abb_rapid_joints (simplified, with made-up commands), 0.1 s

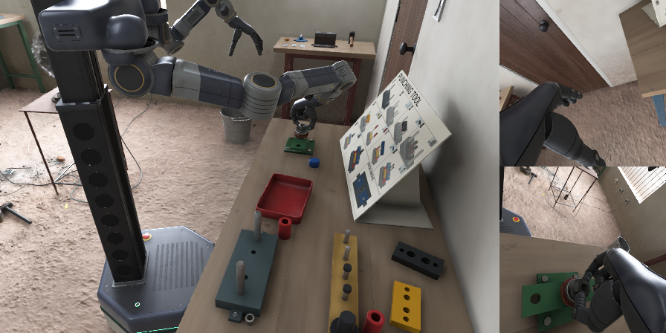R joints 7 80 -79 32 112 -92 -98, 567 -36 893, 0 0 -100, -52 85 0, 9, tips 18 30 107, 18 63 109, 7 45 63, -11 43 56, -22 42 51. L joints 78 73 -54 116 70 -97 24, 426 337 1052, 0 0 -100, -100 0 0, 96, tips 15 12 123, 21 -106 124, 4 -106 125, -13 -107 122, -28 -104 102. Torso joints 550. Base. Camera 227 -1031 1425, 13 82 -55, 99 -15 0
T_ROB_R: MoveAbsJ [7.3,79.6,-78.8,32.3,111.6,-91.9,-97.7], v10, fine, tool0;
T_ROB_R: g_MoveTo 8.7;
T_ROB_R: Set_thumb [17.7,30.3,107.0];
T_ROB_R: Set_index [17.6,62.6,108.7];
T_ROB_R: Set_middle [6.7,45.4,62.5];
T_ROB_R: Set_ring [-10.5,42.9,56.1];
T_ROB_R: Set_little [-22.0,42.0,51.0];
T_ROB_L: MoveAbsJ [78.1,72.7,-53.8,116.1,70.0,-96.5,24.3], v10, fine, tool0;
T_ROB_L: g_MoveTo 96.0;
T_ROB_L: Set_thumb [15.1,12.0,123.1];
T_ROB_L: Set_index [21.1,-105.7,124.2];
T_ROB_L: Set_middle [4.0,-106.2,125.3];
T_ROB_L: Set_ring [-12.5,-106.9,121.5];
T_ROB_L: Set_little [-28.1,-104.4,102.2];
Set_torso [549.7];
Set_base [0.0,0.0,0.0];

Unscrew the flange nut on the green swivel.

T_ROB_R: MoveAbsJ [12.1,78.9,-80.3,39.9,112.4,-85.4,-88.0], v400, fine, tool0;
T_ROB_R: g_MoveTo 10.6;
T_ROB_R: Set_thumb [17.7,28.2,107.0];
T_ROB_R: Set_index [17.6,64.6,108.7];
T_ROB_R: Set_middle [6.8,45.1,63.1];
T_ROB_R: Set_ring [-10.8,43.2,56.0];
T_ROB_R: Set_little [-21.3,41.4,51.1];
T_ROB_L: MoveAbsJ [78.1,72.6,-54.0,116.2,69.8,-96.4,24.3], v10, fine, tool0;
Set_torso [550.8];
Set_base [-0.1,-0.1,0.0];
